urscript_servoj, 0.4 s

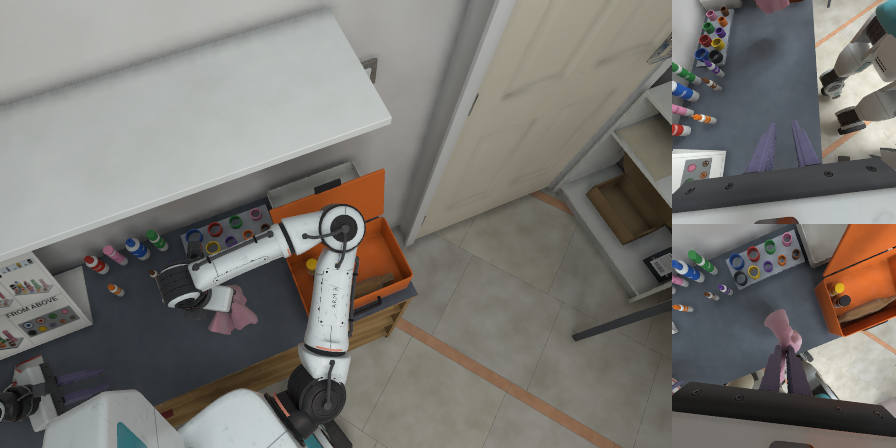R joints 127 47 -101 125 115 -93 124, 345 -189 283, 7 -8 -99, -75 -66 0, 10. L joints 94 57 -101 108 111 -61 -56, 432 147 142, -2 -48 -88, -98 16 -7, 28. Torso joints 355. Base. Camera -13 -242 1281, 31 -26 -91, -65 -76 -1
servoj([2.2149, 0.8161, -1.7650, 2.1745, 2.0010, -1.6228, 2.1590]) # right
rq_move(234) # right
servoj([1.6471, 0.9965, -1.7661, 1.8937, 1.9375, -1.0663, -0.9762]) # left
rq_move(199) # left
set_torso([0.355])
set_base([0.000, 0.000, 0.0000])

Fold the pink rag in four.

servoj([2.2087, 0.7082, -1.7902, 2.1114, 2.0113, -1.5854, 2.3811]) # right
rq_move(239) # right
servoj([1.5881, 1.0302, -1.7634, 2.0178, 1.9787, -0.8487, -0.8817]) # left
set_torso([0.356])
set_base([0.000, 0.000, 0.0002])
